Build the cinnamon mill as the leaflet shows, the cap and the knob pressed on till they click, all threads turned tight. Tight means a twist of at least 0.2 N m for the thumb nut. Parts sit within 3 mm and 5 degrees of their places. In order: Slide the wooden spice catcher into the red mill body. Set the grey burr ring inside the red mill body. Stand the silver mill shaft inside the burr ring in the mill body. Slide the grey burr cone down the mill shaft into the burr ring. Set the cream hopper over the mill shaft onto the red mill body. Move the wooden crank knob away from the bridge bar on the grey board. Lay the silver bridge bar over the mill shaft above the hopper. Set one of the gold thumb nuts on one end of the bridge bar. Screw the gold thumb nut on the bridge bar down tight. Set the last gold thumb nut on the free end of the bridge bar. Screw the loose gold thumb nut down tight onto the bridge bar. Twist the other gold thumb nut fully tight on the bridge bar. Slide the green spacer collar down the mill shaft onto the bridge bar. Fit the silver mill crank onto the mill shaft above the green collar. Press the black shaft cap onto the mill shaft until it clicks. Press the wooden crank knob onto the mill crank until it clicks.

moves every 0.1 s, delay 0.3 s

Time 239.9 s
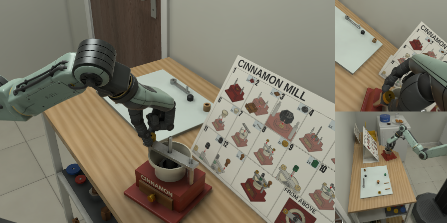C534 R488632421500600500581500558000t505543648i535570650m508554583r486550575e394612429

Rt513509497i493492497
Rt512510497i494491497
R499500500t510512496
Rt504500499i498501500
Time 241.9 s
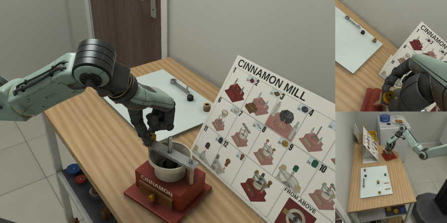C534 R487632421500600500581500558000t505543648i535570650m508554583r486550575e394612429

Rt513510497i494491497
Ri496490497
Rt508512496
Rt502498499i498503499
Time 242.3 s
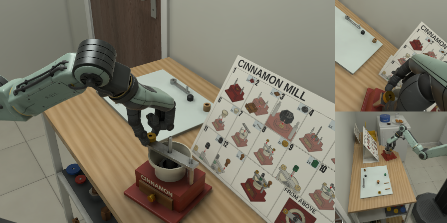C534 R488632421500600500581500558008t513538649i526576650m508554583r486550575e394612429

Rt501495499i498505499
Rt498496500i500504500
Rt492498500i507501500
Rt485504500i514496500
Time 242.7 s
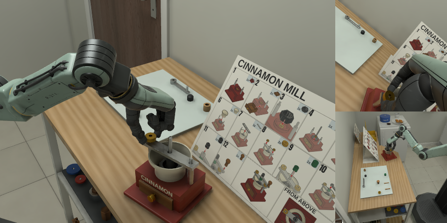C534 R488632421500600500581500558011t521536648i521578650m508554583r486550575e394612429

Rt483508500i516492500
Rt489509500i511492500
Rt498510500i502491499
Rt506511499i496490498
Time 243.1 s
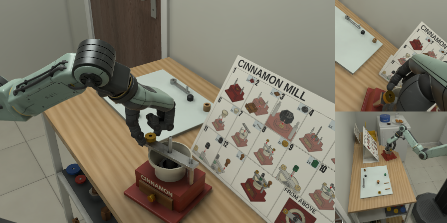C534 R487632421500600500581500558015t512533648i528580650m508554583r486550575e394612429

Rt509511499i493489497
Rt510506499i495493498
Rt510506499i495494498
Rt511506499i495494498
